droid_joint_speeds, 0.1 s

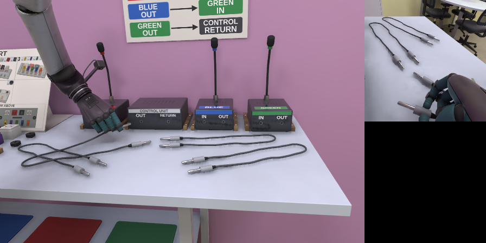R joints 5 78 23 67 109 -73 4, 629 -69 28, 36 -25 -90, -60 -80 -2, 2, tips 18 34 106, 19 57 108, 6 45 63, -10 43 56, -22 42 51. Torso joints 761. Base. Camera -102 -515 328, 90 30 -32, 30 -95 -5

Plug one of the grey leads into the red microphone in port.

[-0.16, -0.29, -0.06, 0.70, -0.61, 0.50, 0.00, 1.00, 0.000, 0.000, 0.000, -0.002, -0.010, 0.000, 0.000, 0.000, 0.000, 0.000, 0.000, 0.000, 0.000, 0.000, 0.000, 0.000, 0.000, 0.000, 0.00]
